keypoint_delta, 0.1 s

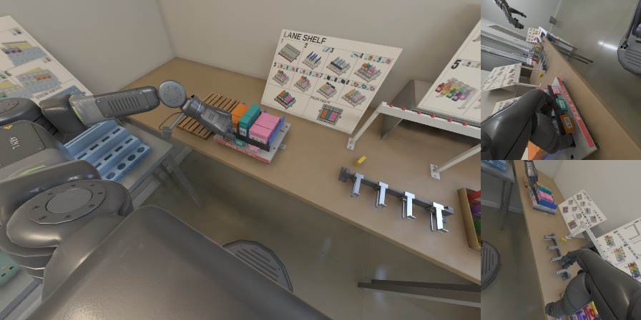R 485 289 -30, 0 100 1, -27 -1 96, 79, tips 15 0 124, 24 94 126, 6 94 125, -10 40 66, -21 39 60. L -63 425 410, 23 88 41, -87 0 50, 29, tips 13 -15 124, 14 -72 125, 6 -45 63, -10 -42 56, -22 -42 51. Base. Head 29 52. Camera 499, -2 82 57, 100 3 0

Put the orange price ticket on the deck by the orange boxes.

R500500500501500496499500504t500500500i500500500m500500500r500500500l500500499 L501499500495500502503500498t501496500i501498500m500501506r500501505l501501504 B500500500
